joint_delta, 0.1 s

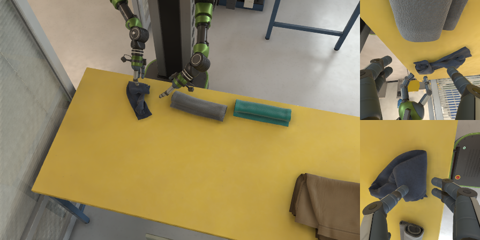R joints -43 -21 99 -51 -42 -112, 377 -55 853, 27 2 -96, -96 -6 -27, 44, tips 0 -31 146, 12 30 147, -12 30 147. L joints 9 -15 93 60 -53 144, 408 108 876, -3 -62 -78, 97 -21 13, 106, tips 0 62 145, 12 -61 147, -12 -61 147. Torso joints 778. Base. Camera 1323 444 2328, -45 -14 -88, -24 97 -3

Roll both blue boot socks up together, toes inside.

R490505477468496546500t500500500i500499500m500499500 L500500500500500500501t500501500i500500500m500500500 B500500500
